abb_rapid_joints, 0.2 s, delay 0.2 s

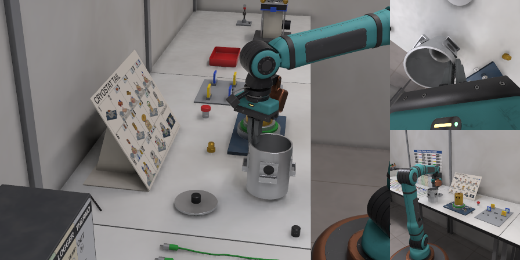R joints -7 -9 108 -1 81 146, 558 57 142, 1 -2 -100, 65 -76 2, 5. Camera 953 1374 827, -16 -89 -44, -99 17 1
MoveAbsJ [-7.0,-9.4,108.3,-1.1,80.6,146.3], vmax, fine, tool0;
g_MoveTo 5.4;

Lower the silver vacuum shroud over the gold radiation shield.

MoveAbsJ [2.6,-11.1,102.0,0.1,88.8,137.1], vmax, fine, tool0;
g_MoveTo 0.0;
